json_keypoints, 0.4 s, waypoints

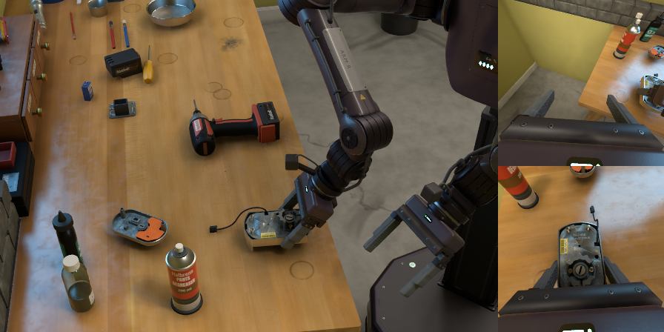R 550 -251 38, 37 -43 -82, -76 -65 0, 79. L 608 1 139, 67 -37 -64, -47 -88 0, 101. Camera 1370 293 1070, -59 -46 -66, -59 81 -3
{"right": {"points": [506.1, -198.7, 136.3, 588.0, -218.6, 37.5, 512.6, -282.7, 37.5]}, "left": {"points": [526.9, 44.8, 216.1, 579.1, -52.3, 139.2, 636.4, 54.2, 138.8]}}

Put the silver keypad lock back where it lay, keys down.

{"right": {"points": [525.2, -339.7, 146.5, 603.5, -364.0, 48.3, 535.4, -421.0, 48.3]}, "left": {"points": [526.4, 44.5, 216.3, 578.6, -52.6, 139.4, 635.9, 53.9, 139.0]}}
